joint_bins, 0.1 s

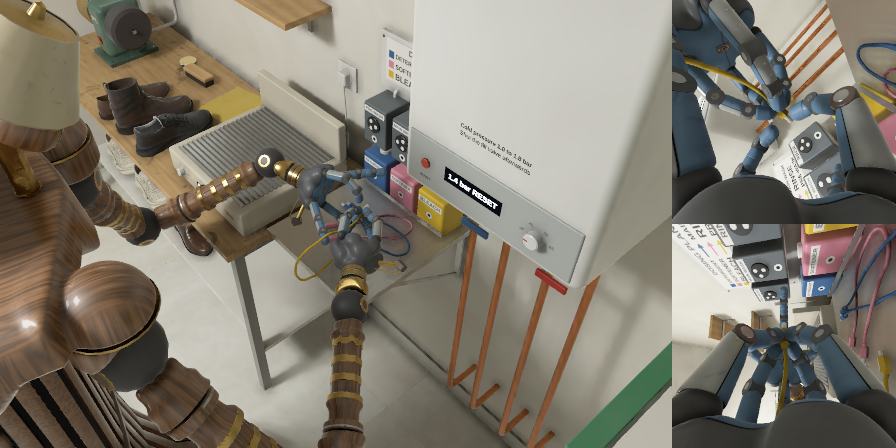R joints 58 46 -101 116 19 -8 -101, 693 76 1027, 58 82 5, -63 48 -61, 9, tips 0 -14 178, 15 0 179, 1 15 178, -14 0 178. L joints 72 32 -77 115 -93 51 135, 706 102 1029, 51 -85 -14, -7 12 -99, 29, tips 0 24 163, 146 0 157, 0 -24 163, -146 0 158. Torso joints 307. Base. Camera 143 -917 2115, 31 64 -70, 88 -47 -4

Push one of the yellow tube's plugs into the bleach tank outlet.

126 130 129 131 123 118 125 0 128 128 128 128 128 128 128 128 128 128 128 128 129 130 128 129 129 130 129 37 128 128 128 128 128 128 128 128 128 128 128 128 128 128 128 128
